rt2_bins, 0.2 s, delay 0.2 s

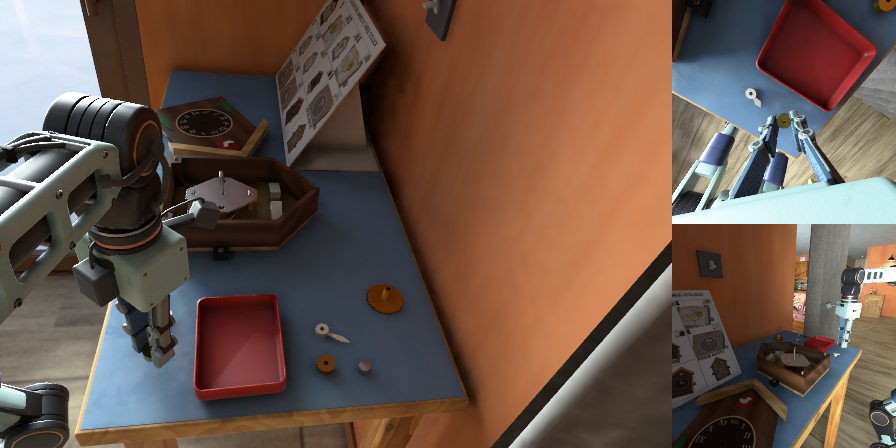R 377 -28 45, -1 -1 -100, 62 -78 0, 22. Camera 426 -377 540, 32 68 -66, 94 -32 13

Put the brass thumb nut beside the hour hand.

0 129 128 121 128 128 127 254
